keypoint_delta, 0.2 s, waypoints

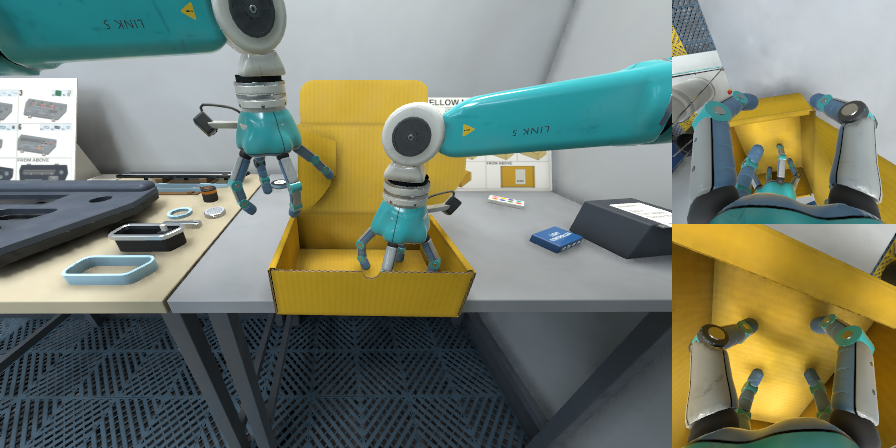R 94 252 300, 0 100 0, -45 0 -90, 76, tips 0 -45 123, 45 0 123, 0 45 123, -46 0 123. L -88 138 339, 1 99 11, -61 -8 79, 77, tips 0 45 124, 44 0 123, 0 -45 123, -96 0 108. Base. Head 0 29. Camera 1088, 0 48 88, 100 0 0

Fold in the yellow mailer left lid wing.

R505515497501500503495499496t500497500i516500500m500502500r494500500 L496500490497500504503501498t500500500i500500500m500500500r499500499 B500500500 E499500
